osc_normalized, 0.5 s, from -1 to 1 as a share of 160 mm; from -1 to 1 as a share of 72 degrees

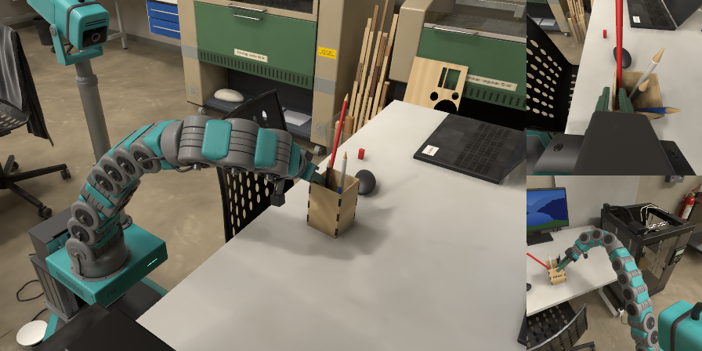R 644 271 863, 5 77 -64, 100 -6 0, 17. Camera 1048 -509 1443, -49 68 -55, 81 59 0

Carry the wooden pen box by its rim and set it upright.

[0.001, 0.016, -0.010, 0.000, 0.000, 0.000, 1.00]
